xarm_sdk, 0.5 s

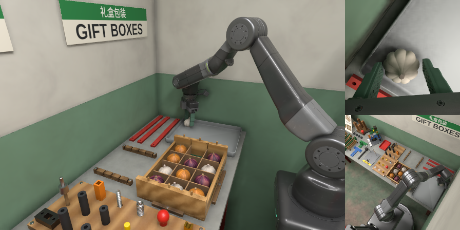R 590 -308 31, 0 0 -100, -68 74 0, 57. Base. Camera 291 637 499, 35 -85 -40, -92 -38 0
arm.set_servo_cartesian([590.3, -308.2, 30.8, 179.9, 0.1, -137.4])
arm.set_gripper_position(443)
base.move(0.0, 0.0, 0.0)

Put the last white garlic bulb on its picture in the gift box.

arm.set_servo_cartesian([590.5, -308.1, 37.7, 179.9, 0.1, -137.4])
arm.set_gripper_position(362)
base.move(0.0, 0.1, 0.0)
